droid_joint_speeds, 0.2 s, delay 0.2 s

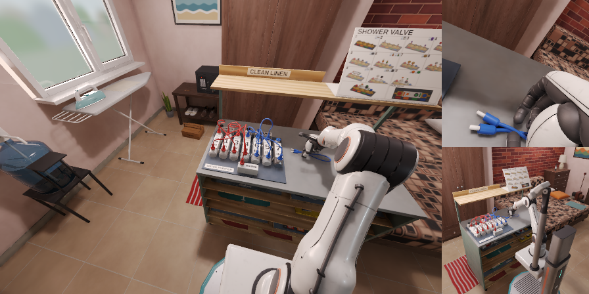R joints 18 37 87 13 21 -19, 785 -185 865, 5 10 -99, 95 -30 2, 5, tips 24 47 155, 25 86 157, 9 62 105, -14 57 94, -30 55 85. Torso joints 470. Base. Head 14 43. Camera 23 175 1541, 71 17 -69, 23 -97 0

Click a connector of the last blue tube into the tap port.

[0.00, 0.00, 0.00, 0.00, 0.00, 0.00, 1.00, 0.000, 0.006, 0.000, 0.005, -0.011, 0.001, 0.000, 0.000, 0.000, 0.000, 0.000, 0.000, 0.000, 0.000, 0.000, 0.000, 0.000, 0.000, 0.00, 0.00, 0.00]
